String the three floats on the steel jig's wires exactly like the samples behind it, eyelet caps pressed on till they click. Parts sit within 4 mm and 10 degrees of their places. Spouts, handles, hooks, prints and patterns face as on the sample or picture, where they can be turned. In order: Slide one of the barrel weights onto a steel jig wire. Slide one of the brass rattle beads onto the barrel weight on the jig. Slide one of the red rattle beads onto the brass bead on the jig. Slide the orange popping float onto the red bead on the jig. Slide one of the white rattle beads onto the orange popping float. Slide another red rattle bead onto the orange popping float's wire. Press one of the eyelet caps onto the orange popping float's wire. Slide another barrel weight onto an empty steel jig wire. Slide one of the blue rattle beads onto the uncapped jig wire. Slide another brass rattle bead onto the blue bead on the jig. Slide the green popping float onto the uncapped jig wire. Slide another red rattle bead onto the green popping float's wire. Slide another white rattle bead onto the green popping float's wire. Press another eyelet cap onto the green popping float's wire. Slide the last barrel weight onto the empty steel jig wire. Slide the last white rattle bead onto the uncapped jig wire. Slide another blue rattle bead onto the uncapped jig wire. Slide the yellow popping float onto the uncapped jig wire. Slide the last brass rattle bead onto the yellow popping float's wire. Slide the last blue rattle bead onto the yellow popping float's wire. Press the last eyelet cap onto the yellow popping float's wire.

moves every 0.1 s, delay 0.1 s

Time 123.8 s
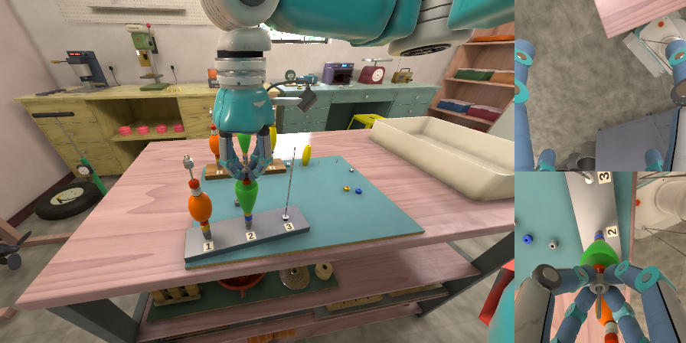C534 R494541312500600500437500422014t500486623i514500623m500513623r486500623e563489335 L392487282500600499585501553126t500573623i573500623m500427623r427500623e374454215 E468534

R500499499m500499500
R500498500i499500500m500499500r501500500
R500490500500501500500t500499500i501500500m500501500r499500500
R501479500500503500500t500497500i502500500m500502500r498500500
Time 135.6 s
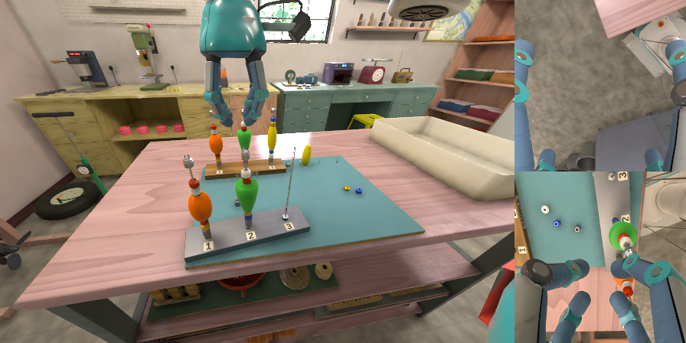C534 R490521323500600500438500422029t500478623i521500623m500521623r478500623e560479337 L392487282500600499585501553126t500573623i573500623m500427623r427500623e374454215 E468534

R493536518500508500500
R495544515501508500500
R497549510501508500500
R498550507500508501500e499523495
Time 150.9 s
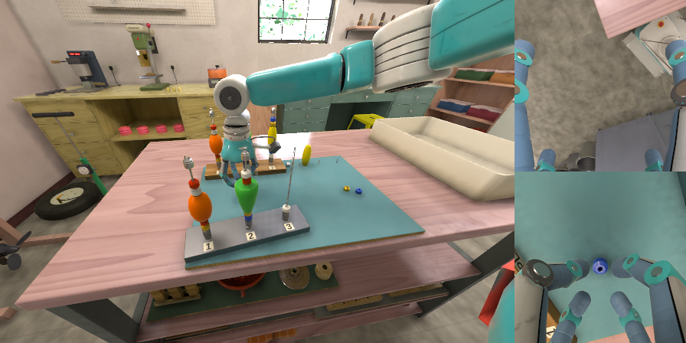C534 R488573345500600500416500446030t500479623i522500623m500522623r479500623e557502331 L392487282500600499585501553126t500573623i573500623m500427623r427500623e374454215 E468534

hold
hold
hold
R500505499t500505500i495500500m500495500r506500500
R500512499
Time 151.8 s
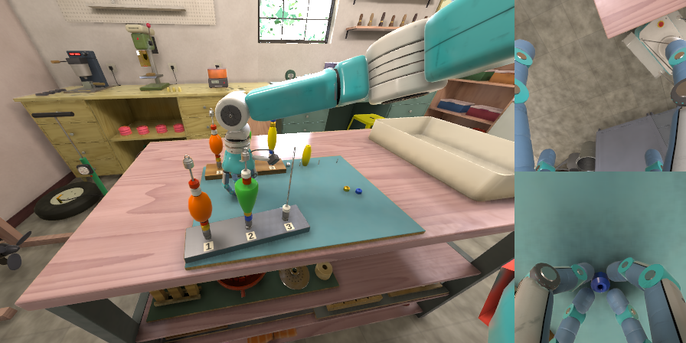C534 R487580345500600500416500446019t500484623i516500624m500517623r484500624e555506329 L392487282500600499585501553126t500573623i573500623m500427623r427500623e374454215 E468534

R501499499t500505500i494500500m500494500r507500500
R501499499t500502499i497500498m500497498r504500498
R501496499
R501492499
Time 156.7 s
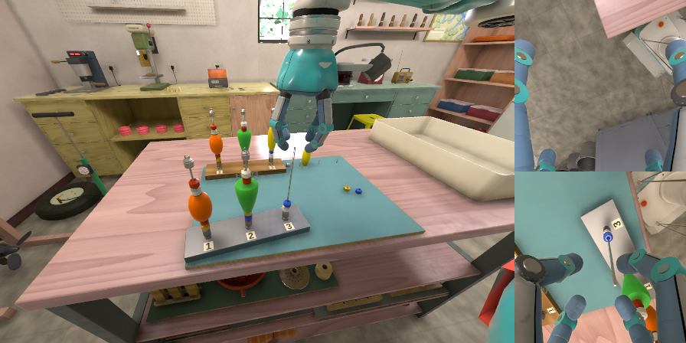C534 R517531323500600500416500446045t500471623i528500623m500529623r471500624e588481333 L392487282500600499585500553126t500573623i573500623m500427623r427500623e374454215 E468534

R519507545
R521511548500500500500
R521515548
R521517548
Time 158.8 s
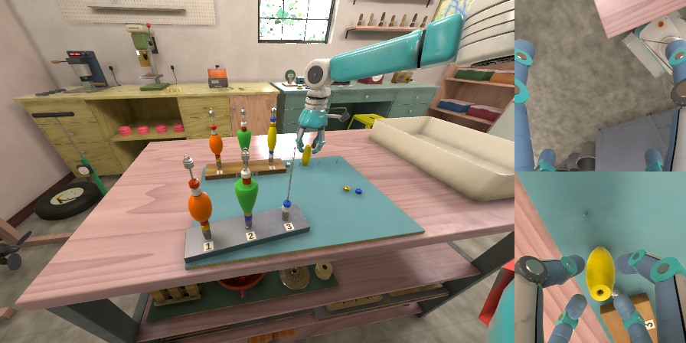C534 R541567383500600500416500446038t500474623i526500623m500526623r474500624e588493331 L392487282500600499585501553126t500573623i573500623m500427623r427500623e374454215 E468534

R501512499t500505500i495500500m500494500r506500500
R501506499t500505500i494500500m500494500r506500500
Rt500505500i494500500m500494500r506500500
Rt500505500i494500500m500494500r507500500
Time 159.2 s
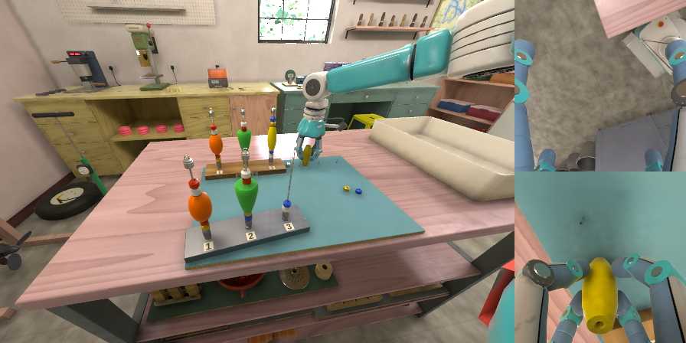C534 R541573383500600500416500446026t500480623i520500623m500520624r481500624e586497330 L392487282500600499585501553126t500573623i573500623m500427623r427500623e374454215 E468534

R500498500t500501499i498500499m500497499r503500499
R500495500t500504498i494500497m500493496r507500496
R500491499
R501483499m500494497
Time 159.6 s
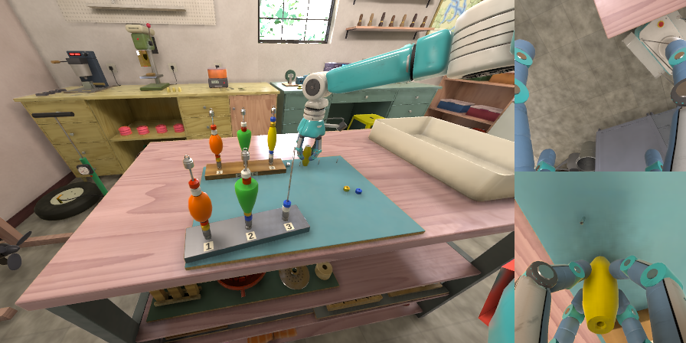C534 R541572383500600500416500446024t500481623i519500624m500518624r482500624e586496330 L392487282500600499585501553126t500573623i573500623m500427623r427500623e374454215 E468534

R500476498
R496467492
R493460483
R490458473e518476498
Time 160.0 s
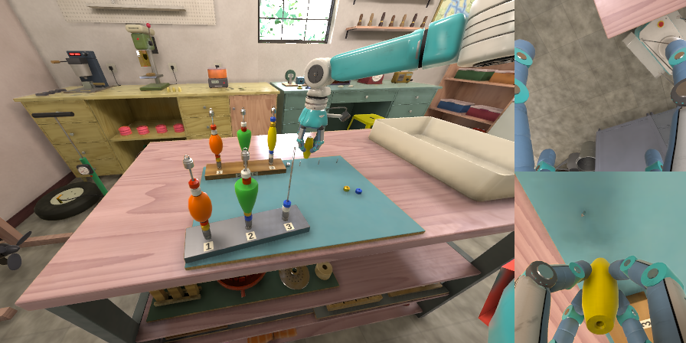C534 R540561381500600500416500446024t500481623i519500623m500518623r482500623e591489330 L392487282500600499585501553126t500573623i573500623m500427623r427500623e374454215 E468534

R487459465e516476498
R484462460
R483465458
R483468457
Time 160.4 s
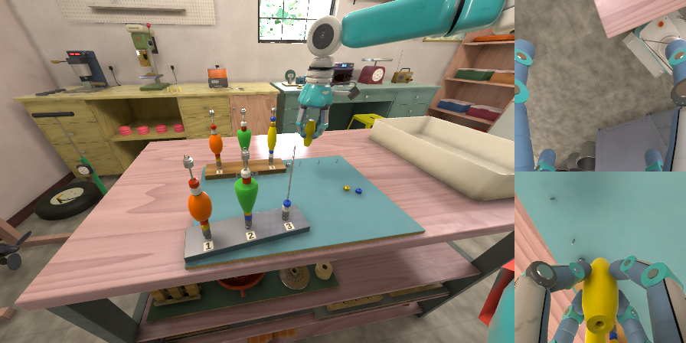C534 R535546368500600501416500446024t500481623i519500623m500518623r482500623e596482330 L392487282500600499585501553126t500573623i573500623m500427623r427500623e374454215 E468534

R482469456
R482470455
R482471454
R481473453
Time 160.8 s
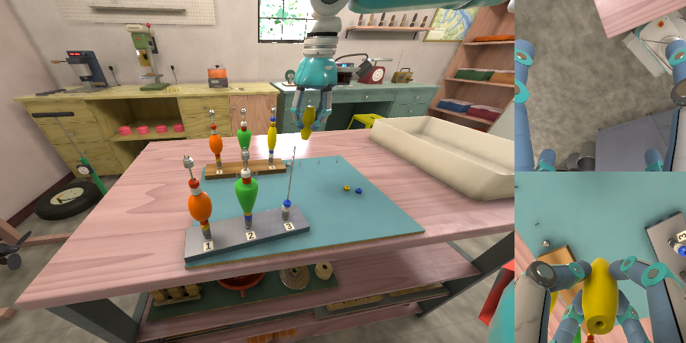C534 R526531346500600501416500446024t500481623i519500623m500518623r482500623e596476330 L392487282500600499585501553126t500573623i573500623m500427623r427500623e374454215 E468534

R481474454
R482477455
R483481458
R487486467
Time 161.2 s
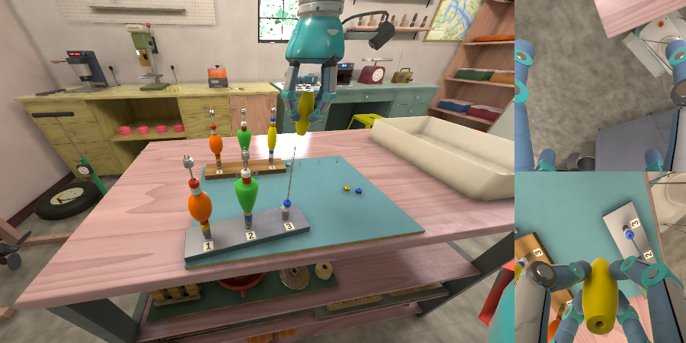C534 R519522329500600500416500446024t500481623i519500623m500518623r482500623e591474332 L392487282500600499585501553126t500573623i573500623m500427623r427500623e374454215 E468534

R491492477
R496497488
Ri494499498m500495498r506499498
hold
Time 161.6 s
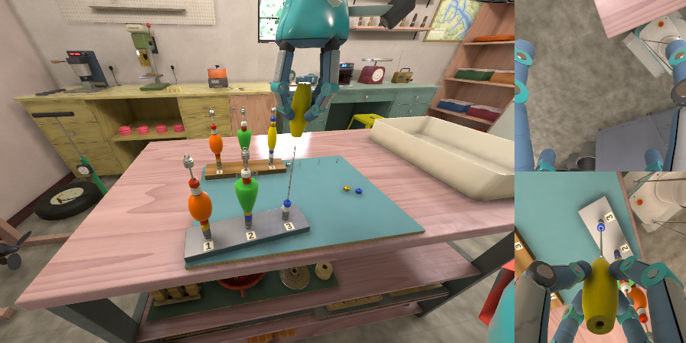C534 R515518318500600500416500446024t500481623i519500623m500518623r482500623e585474334 L392487282500600499585501553126t500573623i573500623m500427623r427500623e374454215 E468534

hold
R501506499
R501512499
R501512499
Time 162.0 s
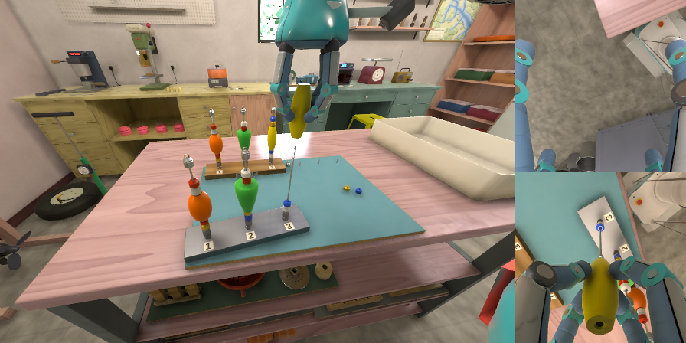C534 R515521318500600500416500446024t500481623i519500623m500518623r482500624e585476334 L392487282500600499585500553126t500573623i573500623m500427623r427500623e374454215 E468534

R501510499
R500512499
R500516499
R501524500
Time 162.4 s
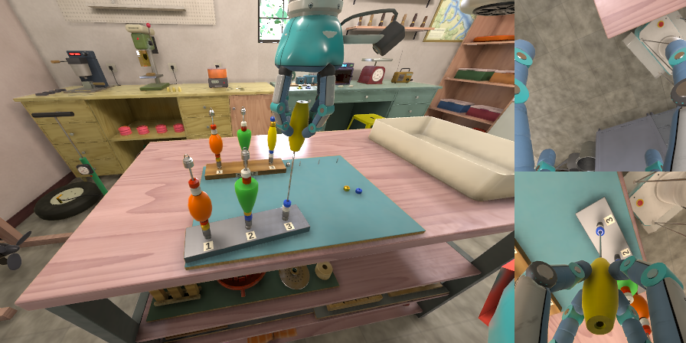C534 R515526318500600500416500446024t500481623i519500623m500518623r482500624e585479334 L392487282500600499585500553126t500573623i573500623m500427623r427500623e374454215 E468534

R501530499
R501534499
R501533499
R501527499e501511498
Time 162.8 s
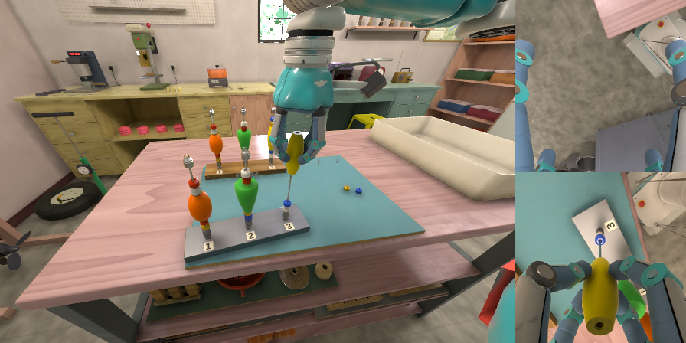C534 R515540318500600500416500446024t500481623i519500623m500519623r482500624e586487333 L392487282500600499585500553126t500573623i573500623m500427623r427500623e374454215 E468534

R501518499e500508498
R501508499e501504499
Rt500505498i495499498r506499498
hold
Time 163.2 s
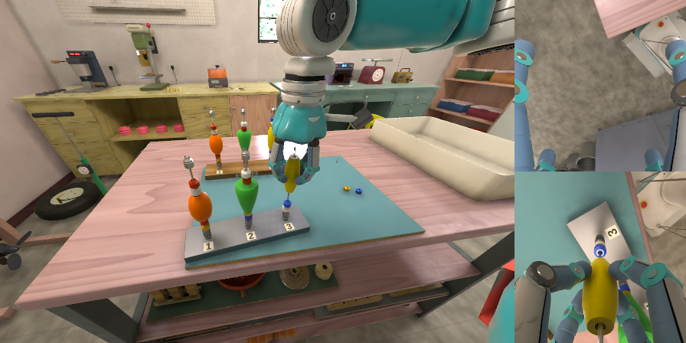C534 R515548318500600500416500446024t500481623i519500623m500519623r482500624e586489332 L392487282500600499585500553126t500573623i573500623m500427623r427500623e374454215 E468534

hold
R500499499t500502499i497499499m500497499r503499499
R500498499t500499500i499500500m500499500r501500500
R501490499t500498500i502500500m500502500r498500500
R501480500t500497500i503500500m500503500r497500500
R500468500t500496500i504500500m500504500r496500500
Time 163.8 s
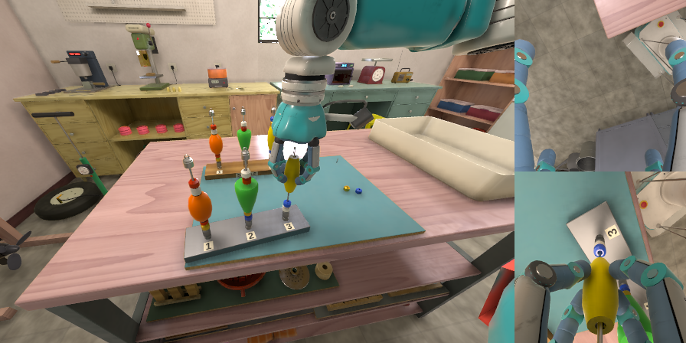C534 R515546318500600500416500446026t500480623i519500624m500520624r481500624e586488332 L392487282500600499585501553126t500573623i573500623m500427623r427500623e374454215 E468534

R501461499500501500500i504500500m500504500r496500500
R503463501
R507470504r498500499
R514481508
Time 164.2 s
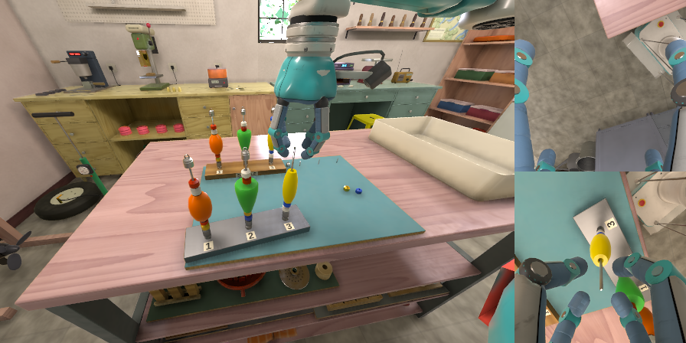C534 R515532319500600500415500447034t500476624i523500624m500523624r477500624e586480333 L392487282500600499585500553126t500573623i573500623m500427623r427500623e374454215 E468534

R522492512500501500500
R530504517
R536515521500501500500
R538523522
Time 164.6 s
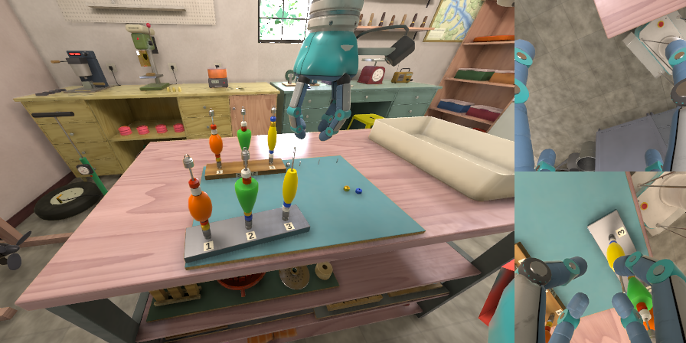C534 R524528324500600500415500447035t500476624i524500624m500524624r476500623e597475330 L392487282500600499585500553126t500573623i573500623m500427623r427500623e374454215 E468534

R537527522500501500500
R536530521
R534533520
R533536519500501500500
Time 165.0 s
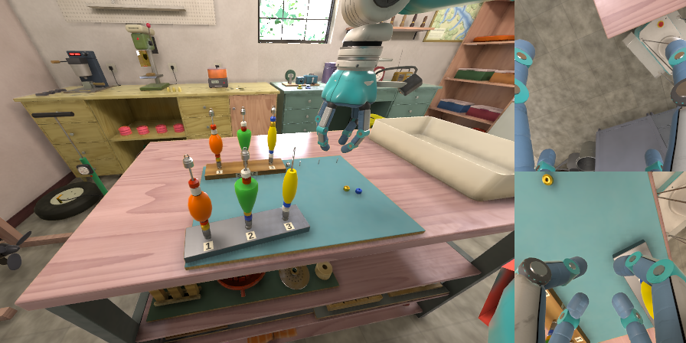C534 R542542335500600500414500448035t500476624i524500624m500524624r476500623e612474320 L392487282500600499585500553126t500573623i573500623m500427623r427500623e374454215 E468534

R531536518
R529538517
R527539515501501500500
R525538514
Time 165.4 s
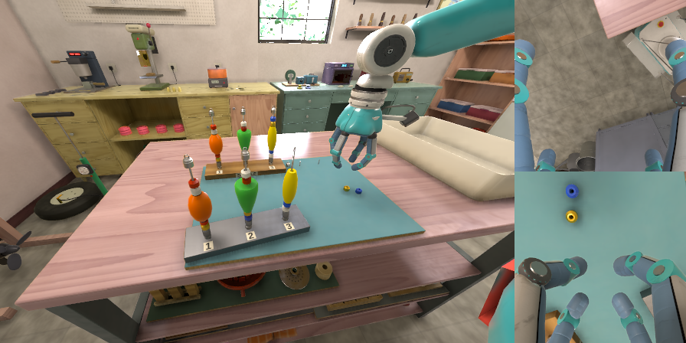C534 R555559343500600500414500449035t500476624i524500624m500524624r476500623e617478316 L392487282500600499585500553126t500573623i573500623m500427623r427500623e374454215 E468534

R521535512
R515528508
R509518504500501500500
R504508502
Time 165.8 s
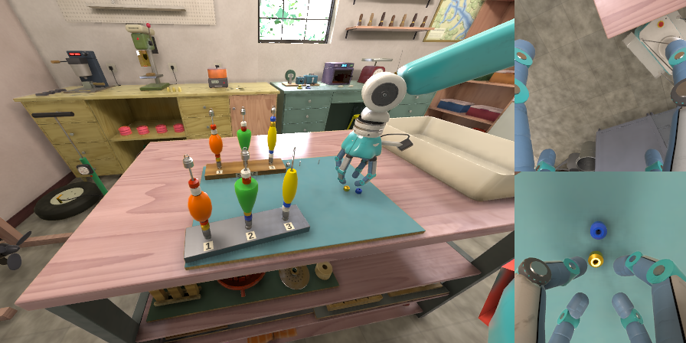C534 R562572348500600500413500450035t500476624i524500624m500524624r476500623e617482316 L392487282500600499585501553126t500573623i573500623m500427623r427500623e374454215 E468534

hold
R501499499
hold
R500500499t500505500i495500500m500495500r504500500
R499506499t500506500i494500500m500494500r505500500
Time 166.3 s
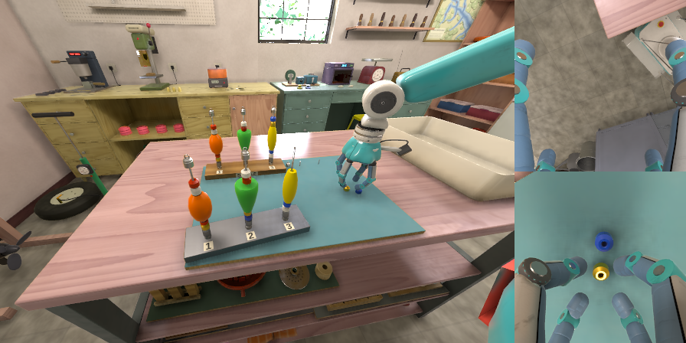C534 R564574348500600500413500451035t500476624i524500624m500524624r476500623e617484316 L392487282500600499585501553126t500573623i573500623m500427623r427500623e374454215 E468534

R499512499t500506500i494500500m500494500r505500500
R500513499t500506500i493500500m500493500r505500500
R501510500t500506500i493500500m500493500r505500500
Rt500506500i493500500m500493500r505500500
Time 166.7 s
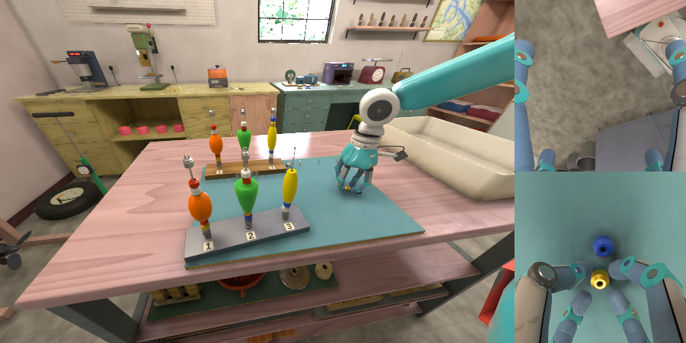C534 R563579348500600500413500451022t500482624i518500624m500518624r481500623e616487316 L392487282500600499585501553126t500573623i573500623m500427623r427500623e374454215 E468534

Rt500506500i493500499m500493499r506500500
Rt500506500i493500499m500493499r506500500
R501500500t500501499i498500499m500498499r506500500
Rt500503498i496500498m500495498r502500498
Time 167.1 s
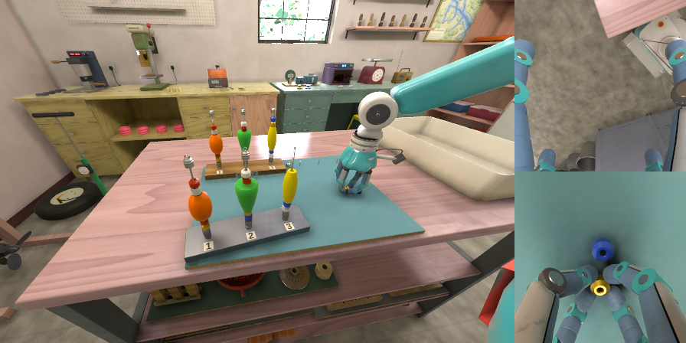C534 R563580348500600500413500451012t500488624i513500624m500514625r486500624e616487316 L392487282500600499585500553126t500573623i573500623m500427623r427500623e374454215 E468534

R501500500r502500498
R501496499r501500498
R501491499
R498484498
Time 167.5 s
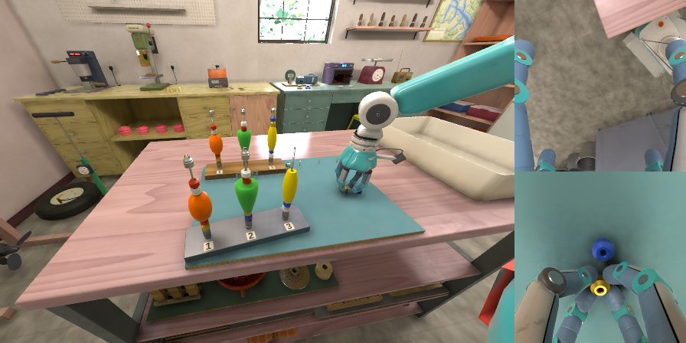C534 R563579348500600500413500451012t500488624i512500624m500514624r486500623e616486316 L392487282500600499585501553126t500573623i573500623m500427623r427500623e374454215 E468534

R493478496500499500500
R486468492e498483504
R480460487
R475456484500499500500
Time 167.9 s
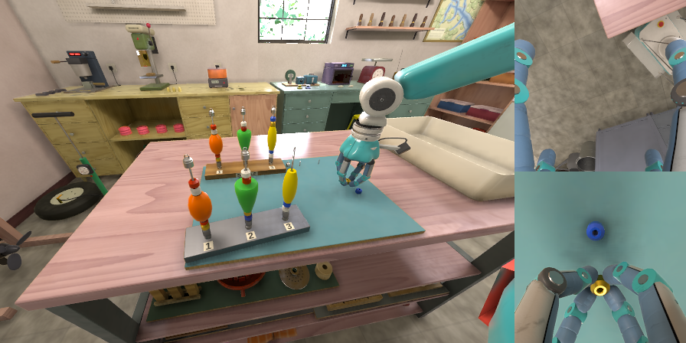C534 R559568346500600500413500450012t500488624i512500624m500513624r486500623e616479317 L392487282500600499585501553126t500573623i573500623m500427623r427500623e374454215 E468534

R471456482
R469457481500499500500
R468458480
R467460478500499500500
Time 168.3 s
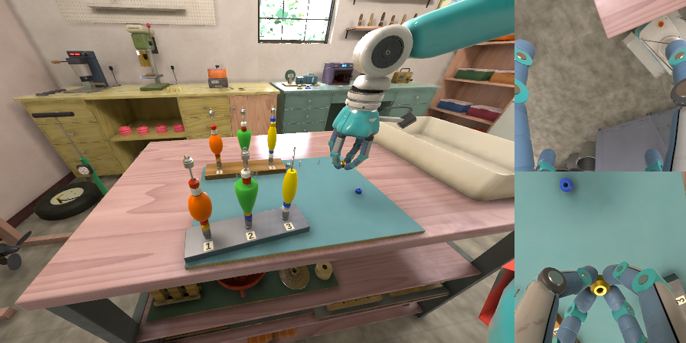C534 R548552339500600500414500449012t500488624i512500624m500513624r486500623e614476319 L392487282500600499585501553126t500573623i573500623m500427623r427500623e374454215 E468534

R465462478
R463465477499499500500
R461467476499498500500
R461473476
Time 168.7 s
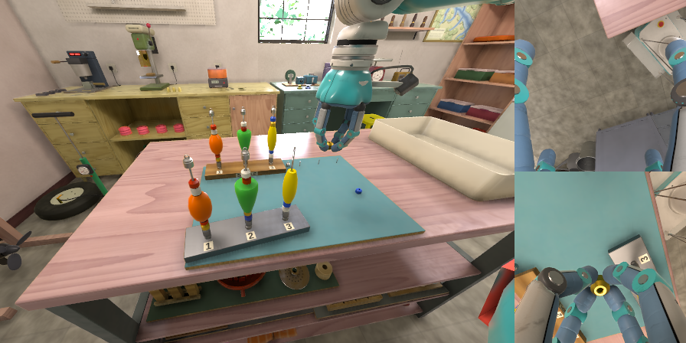C534 R531534328500600500415500447012t500488624i512500624m500513624r486500623e601476328 L392487282500600499585501553126t500573623i573500623m500427623r427500623e374454215 E468534

R463479476500499500500
R471488481
R480496487
R490499493
